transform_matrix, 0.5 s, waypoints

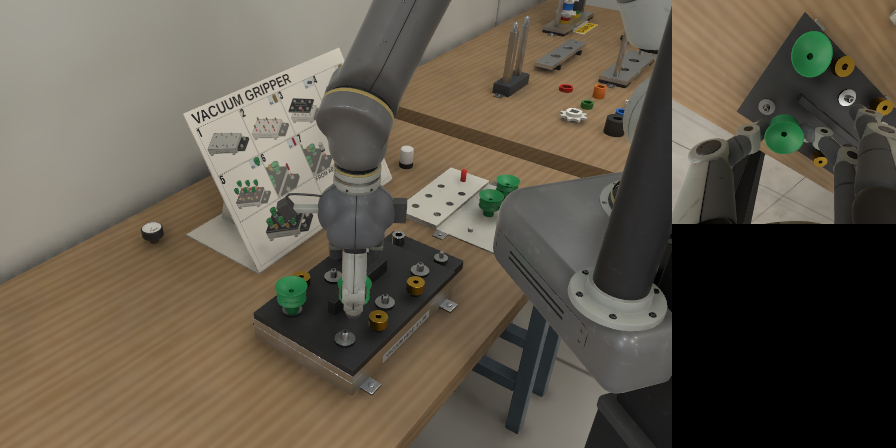R 223 330 923, 1 0 -100, 94 -33 1, 37, tips 0 -31 175, 30 95 177, 0 29 178, -30 98 175. Base. Camera -440 556 1510, 79 -24 -56, -28 -96 0
matrix: 0.331 0.944 0.010 0.223 0.944 -0.331 -0.003 0.330 0.001 0.011 -1.000 0.923; gripper: 0.037; thumb: 0.000 -0.031 0.175; index: 0.030 0.095 0.177; middle: 0.000 0.029 0.178; ring: -0.030 0.098 0.175
base: 0.000 0.000 0.000

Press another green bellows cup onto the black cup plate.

matrix: 0.399 0.917 0.004 0.199 0.917 -0.399 0.005 0.351 0.006 0.001 -1.000 0.914; gripper: 0.022; thumb: 0.000 -0.007 0.167; index: 0.030 0.094 0.177; middle: 0.000 -0.007 0.163
